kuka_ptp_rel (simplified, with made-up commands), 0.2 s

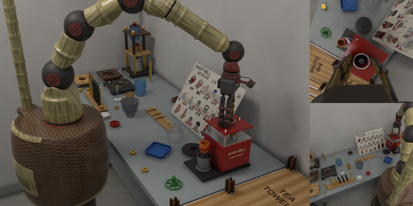R joints 52 28 25 70 0 57 -156, 452 -535 215, 0 1 -100, 97 24 0, 64. Torso joints 260. Camera -686 -1222 907, 65 62 -43, 69 -73 -2

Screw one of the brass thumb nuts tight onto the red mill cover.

PTP_REL {A1 -0.02, A2 -0.49, A3 -0.30, A4 0.08, A5 0.00, A6 0.69, A7 0.02}
